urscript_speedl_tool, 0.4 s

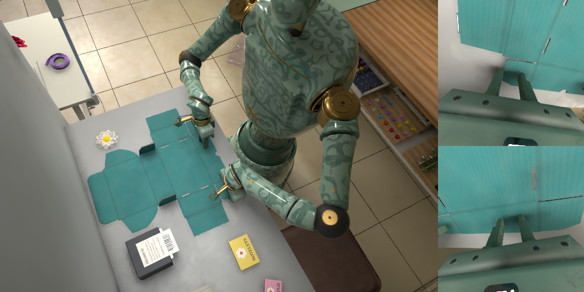R 23 1098 588, 9 97 -21, -41 23 88, 30. L 117 1094 389, -4 100 8, -42 -9 90, 33. Base. Camera 1117, 7 88 46, 100 -8 0

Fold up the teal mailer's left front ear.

speedl(in_tool([-0.001, 0.000, -0.002, 0.00, 0.01, 0.00]), a=5) # right
rq_move(185) # right
speedl(in_tool([0.000, 0.048, -0.071, 0.00, 0.00, 0.00]), a=5) # left
rq_move(184) # left
set_base([0.000, 0.000, 0.000])
